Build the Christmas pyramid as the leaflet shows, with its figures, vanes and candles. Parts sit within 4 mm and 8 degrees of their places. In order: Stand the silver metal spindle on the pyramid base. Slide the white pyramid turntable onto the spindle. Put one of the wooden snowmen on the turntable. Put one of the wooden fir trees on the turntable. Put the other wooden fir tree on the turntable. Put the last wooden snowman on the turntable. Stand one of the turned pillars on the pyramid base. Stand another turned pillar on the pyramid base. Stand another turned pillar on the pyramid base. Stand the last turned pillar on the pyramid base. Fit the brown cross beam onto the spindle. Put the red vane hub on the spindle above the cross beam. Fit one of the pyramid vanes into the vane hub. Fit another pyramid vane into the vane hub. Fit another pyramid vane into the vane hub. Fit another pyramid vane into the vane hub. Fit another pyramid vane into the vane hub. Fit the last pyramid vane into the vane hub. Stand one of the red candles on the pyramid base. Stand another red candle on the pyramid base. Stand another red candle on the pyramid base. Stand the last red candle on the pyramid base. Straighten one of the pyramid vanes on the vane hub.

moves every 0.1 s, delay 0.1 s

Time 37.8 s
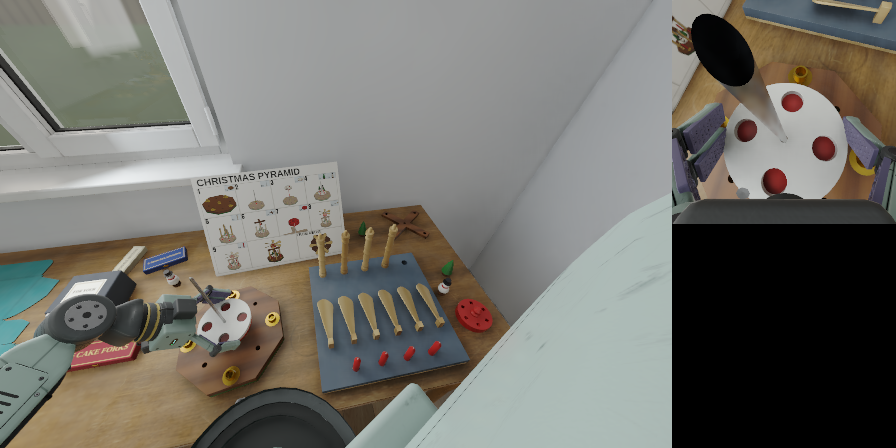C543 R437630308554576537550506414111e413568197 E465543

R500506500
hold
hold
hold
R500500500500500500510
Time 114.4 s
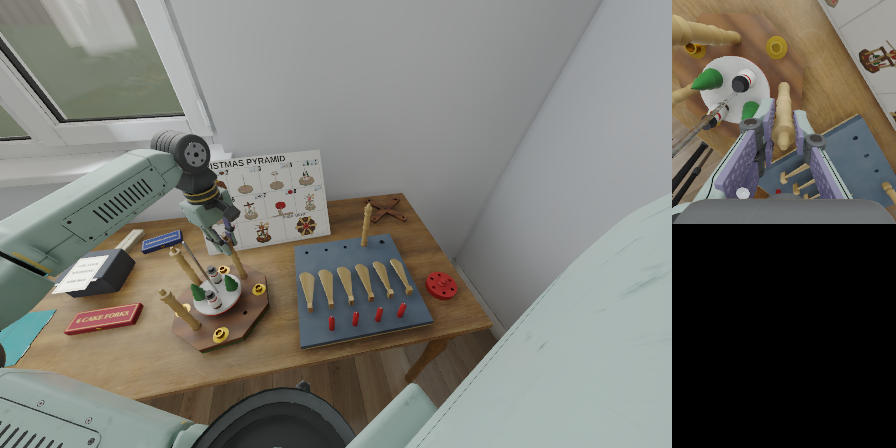C543 R429606347500600499544500590018e403557261 E465543

hold
hold
hold
hold
R500498500
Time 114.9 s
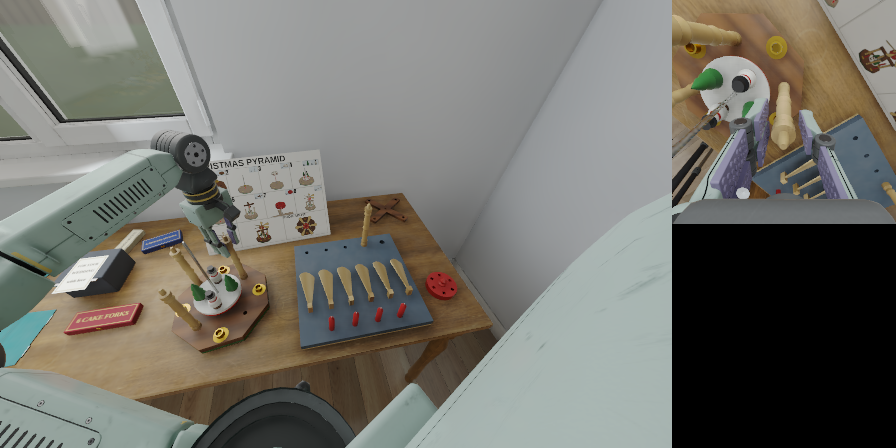C543 R429606347500600499544500590031e403557261 E465543

R500491500
R500484500
R500478500
R503476501
R511477503
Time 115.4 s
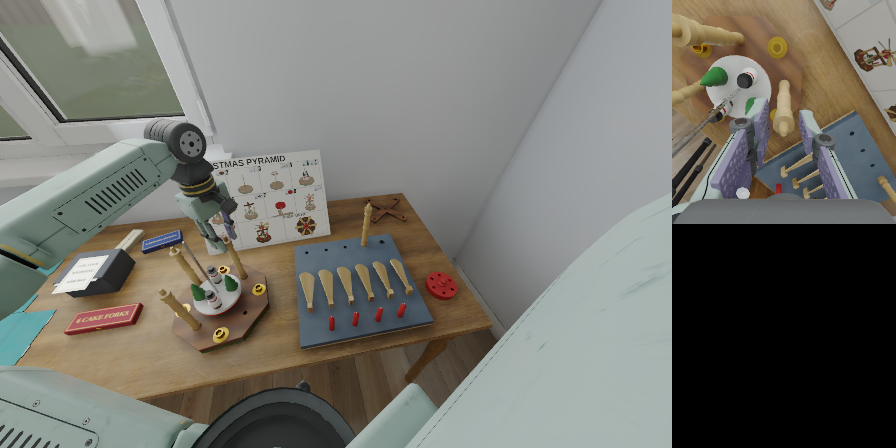C543 R429600347500600500544500590031e404554261 E465543

R522478507
R536480512
R546484514500499500504
R551488517500497500500
R552491519500496500500
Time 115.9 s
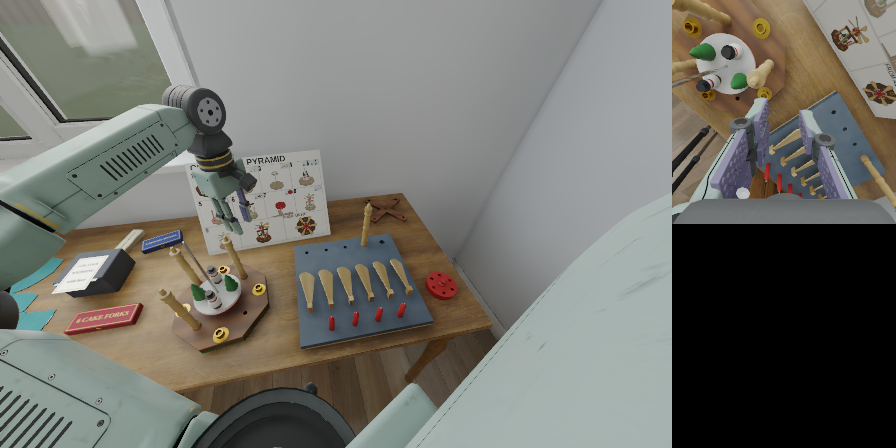C543 R443589351500600500544500590032e408547270 E465543

R552496519500496499500
R552499519500496499500
R551500519501496500500
R551501518501497500500
R553502518500497500500e526506538
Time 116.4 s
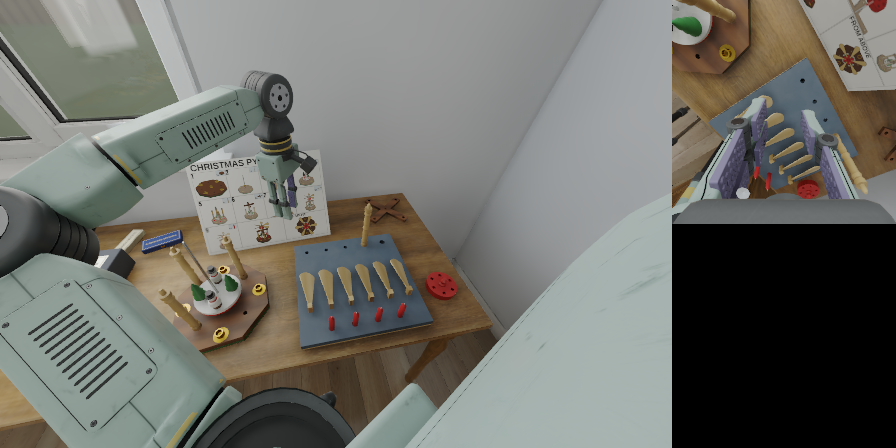C543 R471586361500600500537500593035e420541289 E465543

R553503519500497500500e529508539
R553503519
R552503518
R551504517
R549506517
